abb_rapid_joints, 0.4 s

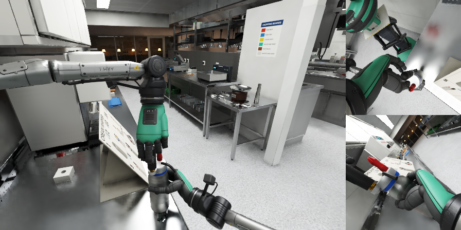R joints 64 13 -94 70 -134 -18 -72, 493 218 114, -27 96 -3, 96 27 0, 50, tips 15 10 124, 21 75 125, 4 75 124, -12 77 121, -27 89 109. L joints 128 42 -118 90 -52 96 56, 458 205 264, 36 9 -93, 90 23 37, 35, tips 15 -22 124, 24 -72 125, 6 -72 125, -10 -40 66, -22 -39 59. Torso joints 338. Base. Camera 108 27 532, 88 28 -39, 29 -96 -1
T_ROB_R: MoveAbsJ [63.8,12.8,-93.9,70.2,-134.0,-18.1,-72.0], vmax, fine, tool0;
T_ROB_R: g_MoveTo 50.4;
T_ROB_R: Set_thumb [15.2,9.8,124.0];
T_ROB_R: Set_index [20.9,75.3,125.3];
T_ROB_R: Set_middle [4.3,75.1,124.3];
T_ROB_R: Set_ring [-12.2,77.4,121.0];
T_ROB_R: Set_little [-27.4,88.8,109.3];
T_ROB_L: MoveAbsJ [127.6,41.8,-117.7,90.3,-51.9,95.8,56.3], vmax, fine, tool0;
T_ROB_L: g_MoveTo 34.6;
T_ROB_L: Set_thumb [15.2,-22.2,124.1];
T_ROB_L: Set_index [23.7,-71.9,124.9];
T_ROB_L: Set_middle [6.5,-71.5,125.3];
T_ROB_L: Set_ring [-10.2,-40.4,65.6];
T_ROB_L: Set_little [-21.7,-38.6,59.1];
Set_torso [338.1];
Set_base [0.0,0.0,0.0];

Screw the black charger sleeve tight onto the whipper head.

T_ROB_R: MoveAbsJ [63.9,12.7,-94.0,70.1,-134.0,-18.0,-71.9], vmax, fine, tool0;
T_ROB_R: g_MoveTo 35.8;
T_ROB_R: Set_thumb [15.8,24.7,123.0];
T_ROB_R: Set_index [20.4,69.6,123.9];
T_ROB_R: Set_middle [3.5,68.3,122.8];
T_ROB_R: Set_ring [-11.9,74.9,120.6];
T_ROB_R: Set_little [-27.6,89.9,109.3];
T_ROB_L: MoveAbsJ [127.3,41.8,-117.3,90.4,-52.4,96.4,53.7], vmax, fine, tool0;
T_ROB_L: g_MoveTo 26.5;
T_ROB_L: Set_thumb [15.2,-26.2,124.1];
T_ROB_L: Set_index [23.7,-67.9,124.9];
T_ROB_L: Set_middle [6.5,-66.3,125.2];
T_ROB_L: Set_little [-21.4,-38.7,59.1];
Set_base [0.0,0.1,0.0];
